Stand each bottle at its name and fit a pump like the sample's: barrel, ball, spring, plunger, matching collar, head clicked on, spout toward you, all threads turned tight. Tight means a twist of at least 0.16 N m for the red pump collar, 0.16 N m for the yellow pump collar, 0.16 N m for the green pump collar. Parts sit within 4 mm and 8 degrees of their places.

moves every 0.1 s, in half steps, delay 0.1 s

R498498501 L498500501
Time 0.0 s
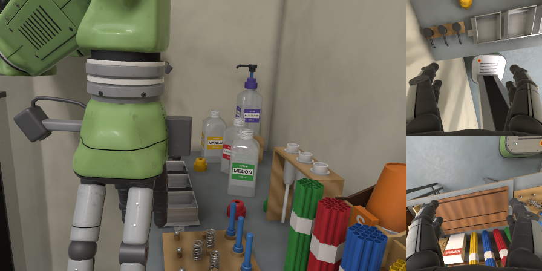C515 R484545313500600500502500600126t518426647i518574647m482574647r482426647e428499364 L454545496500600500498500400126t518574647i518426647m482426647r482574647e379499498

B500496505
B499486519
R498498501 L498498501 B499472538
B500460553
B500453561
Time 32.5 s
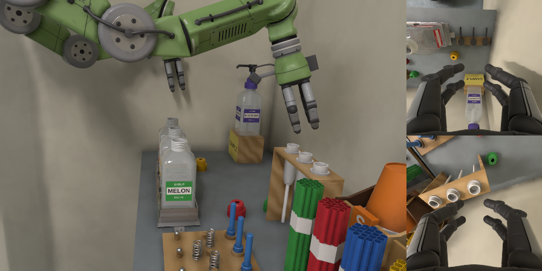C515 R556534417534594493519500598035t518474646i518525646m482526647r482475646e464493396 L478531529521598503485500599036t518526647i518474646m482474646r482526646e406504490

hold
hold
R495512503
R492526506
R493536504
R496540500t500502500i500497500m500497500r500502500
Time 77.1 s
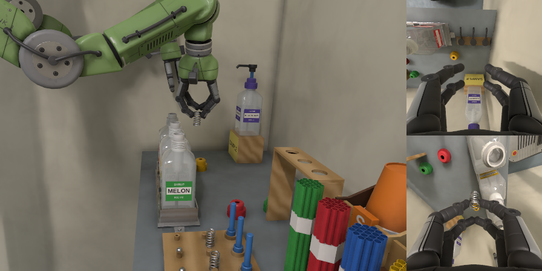C515 R497533452506594533401501517013t518486646i518515646m482506644r482495644e432505395 L478531529521598503485500599036t518526647i518474646m482474646r482526646e407505490

R453470610503530501500
R446474609502528499500
R446478604502524499500
R453482585503518501500
R464486562503512501500
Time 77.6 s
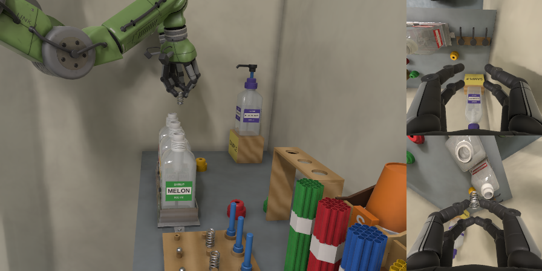C515 R484526481514594531408500540013t518486646i518515646m482506644r482495644e430502409 L478531529521598503485500599036t518526647i518474646m482474646r482526646e407505490

R479492530500506500500
R493494508
R498498496503500501500
hold
hold
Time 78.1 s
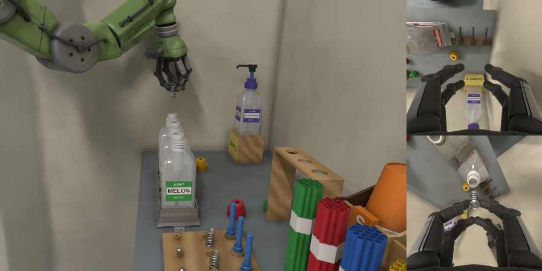C515 R480525487515594531410500544013t518486646i518515646m482506644r482495644e430501412 L478531529521598503485500599036t518526647i518474646m482474646r482526646e407505490

hold
hold
hold
R499498494
hold
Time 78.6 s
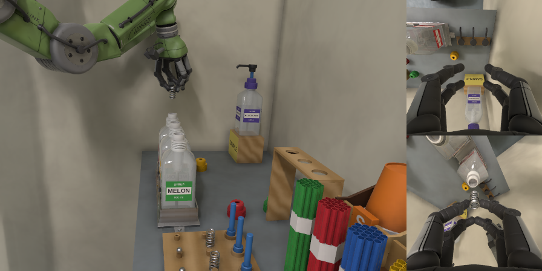C515 R480525487515594531410500544013t518486646i518515646m482506644r482495644e430501412 L478531529521598503485500599036t518526647i518474646m482474646r482526646e407505490

R498498496
hold
hold
R502520504486500507500
R505542506475500512500
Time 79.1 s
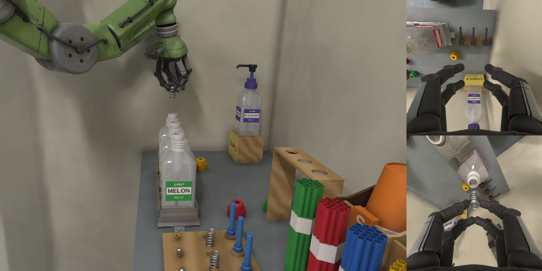C515 R480527487513595528410500544013t518486646i518515646m482506644r482495644e431500413 L478531529521598503485500599036t518526647i518474646m482474646r482526646e407505490

R503548505480500510500
R500544500
R498532496
R497518495
R496510497
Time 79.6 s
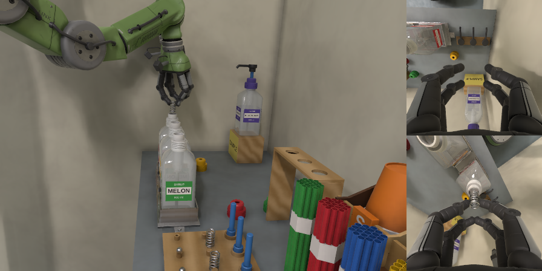C515 R481537488509598519410500544013t518486646i518515646m482506644r482495644e432500416 L478531529521598503485500599036t518526647i518474646m482474646r482526646e407505490

R496512497
R498512496505500496500
R499512494512500492500
R496510491514500493500
R496506491513500494500
